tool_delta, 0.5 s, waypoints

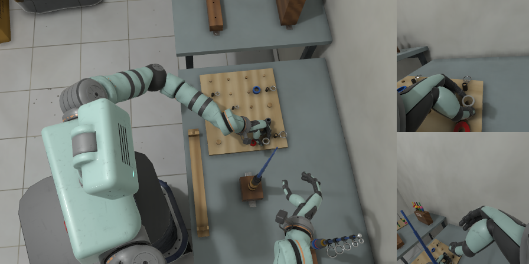R 233 895 201, -28 50 82, 95 1 32, 38, tips 13 14 104, 18 65 105, 3 65 106. L 237 1281 437, 39 82 -42, -73 0 -68, 12, tips 13 -21 105, 13 -55 106, 6 -36 58. Base. Camera 1305, 0 94 34, 100 0 0

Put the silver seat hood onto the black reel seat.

R500500500t500500500i500500500m500500500 L506500491500500500488t500495499i501504499m500499498 B500500500
